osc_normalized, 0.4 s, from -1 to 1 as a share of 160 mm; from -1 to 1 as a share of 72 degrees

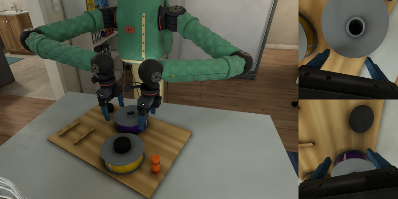R 763 86 58, 2 12 -99, -98 18 0, 102. L 789 239 58, -2 -9 -100, -98 17 1, 102. Camera 1398 407 534, -83 -22 -52, -24 97 -2

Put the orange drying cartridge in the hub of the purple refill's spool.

[-0.002, -0.002, 0.026, 0.000, 0.000, 0.000, -0.85, -0.001, -0.003, 0.019, 0.000, 0.000, 0.000, -0.85]
